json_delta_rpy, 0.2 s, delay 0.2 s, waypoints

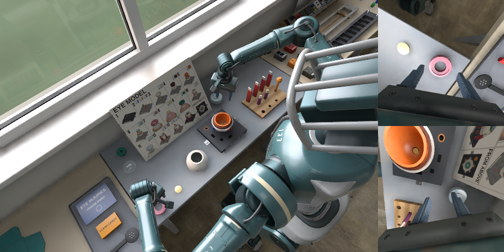R 481 -82 114, -1 1 -100, 89 45 -1, 49. L 305 454 49, 0 0 -100, -28 96 0, 79. Base. Camera 15 417 970, 45 -27 -85, -63 -77 -9

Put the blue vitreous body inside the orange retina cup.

{"right": {"position": {"x": 55.2, "y": -19.6, "z": -25.0}, "rotation": {"roll": -0.1, "pitch": 0.0, "yaw": -24.1}}, "left": {"position": {"x": -0.4, "y": -0.8, "z": 0.0}, "rotation": {"roll": 0.3, "pitch": 0.0, "yaw": 0.0}}, "base": {"forward": 0.5, "left": -0.2, "turn_left": 0.1}}
